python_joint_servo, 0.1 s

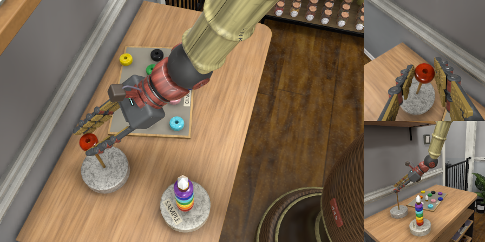R joints 24 26 29 100 128 35 10, 727 -172 192, 79 14 -59, 32 -93 20, 39. Torso joints 252. Camera 538 169 830, -1 -50 -87, -100 9 -4
arm.servo_j([0.418, 0.452, 0.512, 1.742, 2.240, 0.613, 0.167])
arm.gripper.move(0.039)
torso.move(0.252)

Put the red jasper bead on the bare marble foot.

arm.servo_j([0.419, 0.499, 0.547, 1.704, 2.286, 0.640, 0.110])
arm.gripper.move(0.031)
